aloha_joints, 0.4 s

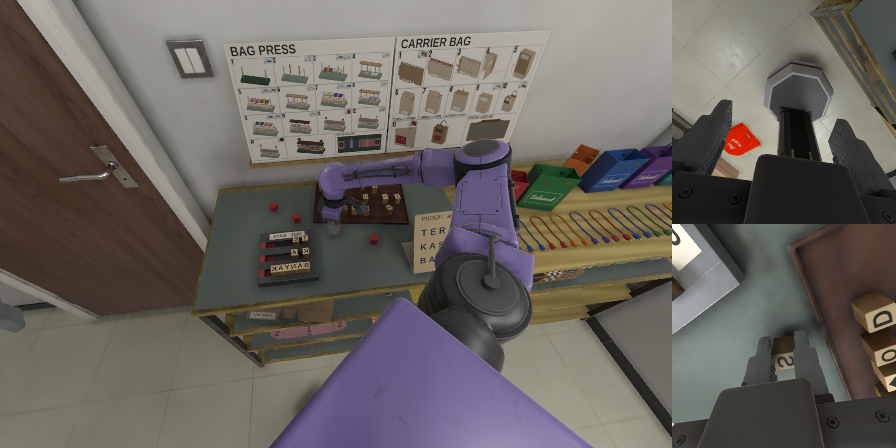R joints 90 75 67 99 -72 -79 18, 462 -421 37, 0 0 -100, 47 -88 0, 21. L joints 152 41 54 105 99 110 -166, 427 176 406, 0 0 -100, 0 -100 0, 94. Torso joints 776. Head -46 51. Camera 103 -55 687, 44 -45 -78, -72 -69 0
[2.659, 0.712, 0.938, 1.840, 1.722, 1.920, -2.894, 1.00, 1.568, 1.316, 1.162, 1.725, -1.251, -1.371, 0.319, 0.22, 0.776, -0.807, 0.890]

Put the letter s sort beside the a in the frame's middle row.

[2.660, 0.713, 0.938, 1.842, 1.722, 1.921, -2.894, 1.00, 1.605, 1.327, 1.172, 1.760, -1.225, -1.429, 0.347, 0.00, 0.776, -0.806, 0.890]
